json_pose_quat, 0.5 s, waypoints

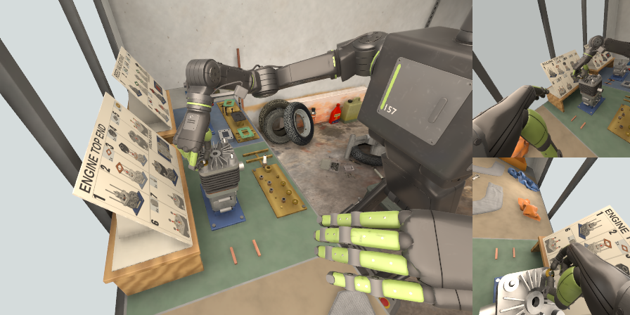R 579 -119 239, -5 -1 -100, 64 77 -4, 6, tips 17 31 107, 18 61 109, 6 45 63, -10 43 55, -22 42 51. L 411 231 359, 4 -51 -86, -88 38 -27, 96, tips 8 30 114, 22 -117 119, 4 -118 124, -14 -119 117, -38 -123 85. Base. Camera 610 320 623, -20 -73 -65, -95 30 -4
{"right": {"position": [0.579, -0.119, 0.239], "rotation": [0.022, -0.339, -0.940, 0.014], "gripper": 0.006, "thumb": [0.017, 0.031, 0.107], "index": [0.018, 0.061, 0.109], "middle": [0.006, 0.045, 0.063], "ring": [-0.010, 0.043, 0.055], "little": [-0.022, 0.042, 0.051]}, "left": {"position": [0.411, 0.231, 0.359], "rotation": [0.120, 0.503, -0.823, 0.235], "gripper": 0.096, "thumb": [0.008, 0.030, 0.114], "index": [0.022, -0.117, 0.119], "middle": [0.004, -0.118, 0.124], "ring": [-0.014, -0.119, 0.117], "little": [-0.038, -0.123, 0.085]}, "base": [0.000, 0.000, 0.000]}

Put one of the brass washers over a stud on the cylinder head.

{"right": {"position": [0.579, -0.119, 0.237], "rotation": [0.023, -0.339, -0.940, 0.015], "gripper": 0.014, "thumb": [0.017, 0.025, 0.108], "index": [0.017, 0.067, 0.108], "ring": [-0.010, 0.042, 0.056]}, "left": {"rotation": [0.118, 0.508, -0.821, 0.231], "ring": [-0.014, -0.120, 0.116], "little": [-0.037, -0.124, 0.085]}}
